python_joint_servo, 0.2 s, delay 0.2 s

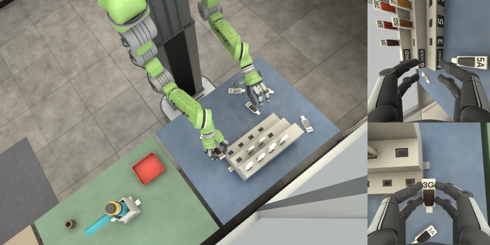R joints -3 -16 34 93 145 106 -119, 521 -179 75, 40 0 -91, -2 -100 -1, 22, tips 19 -19 146, 18 19 146, -18 19 146, -18 -19 146. L joints -11 -40 18 120 13 -48 16, 458 125 112, 83 -16 -54, -54 4 -84, 41, tips 19 28 146, 18 -28 147, -18 -28 147, -18 28 147. Torso joints 751. Base. Camera 743 -358 1257, -35 11 -93, 59 80 -13
right.servo_j([-0.053, -0.277, 0.599, 1.621, 2.534, 1.850, -2.081])
right.gripper.move(0.022)
right.move_thumb(0.019, -0.019, 0.146)
right.move_index(0.018, 0.019, 0.146)
right.move_middle(-0.018, 0.019, 0.146)
right.move_ring(-0.018, -0.019, 0.146)
left.servo_j([-0.186, -0.690, 0.319, 2.093, 0.230, -0.840, 0.275])
left.gripper.move(0.041)
left.move_thumb(0.019, 0.028, 0.146)
left.move_index(0.018, -0.028, 0.147)
left.move_middle(-0.018, -0.028, 0.147)
left.move_ring(-0.018, 0.028, 0.147)
torso.move(0.751)
base.move(0.000, 0.000, 0.000)

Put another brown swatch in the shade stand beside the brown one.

right.servo_j([-0.300, -0.343, 0.499, 1.771, 2.514, 1.461, -1.655])
right.gripper.move(0.007)
right.move_thumb(0.019, -0.003, 0.139)
right.move_index(0.018, -0.004, 0.136)
right.move_middle(-0.018, -0.006, 0.135)
right.move_ring(-0.018, 0.006, 0.135)
left.servo_j([-0.133, -0.692, 0.431, 2.112, 0.351, -1.277, 0.161])
left.gripper.move(0.040)
left.move_thumb(0.019, 0.027, 0.146)
left.move_index(0.018, -0.029, 0.147)
left.move_ring(-0.018, 0.028, 0.146)
